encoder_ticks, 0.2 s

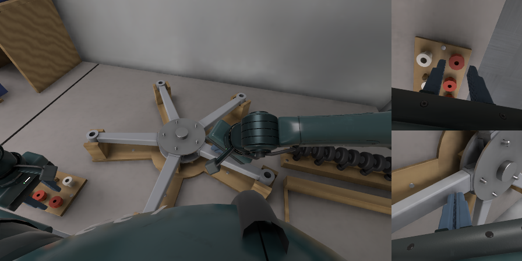R joints 86 22 -105 115 -129 59 -58, 412 41 102, 37 37 -85, 17 88 45, 2. L joints 78 119 -109 137 72 -66 111, 179 429 65, 0 0 -100, -100 0 0, 37. Torso joints 402. Base. Head 15 49. Camera 102 19 527, 63 17 -75, 26 -97 0
3027,2297,851,3362,581,2718,1384,2,2939,3399,811,3608,2862,1292,3314,37,402,0,0,2048,2218,2606

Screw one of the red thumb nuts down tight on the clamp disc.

3014,2290,841,3343,581,2710,1379,6,2940,3394,815,3604,2868,1287,3313,37,401,0,0,2048,2217,2606
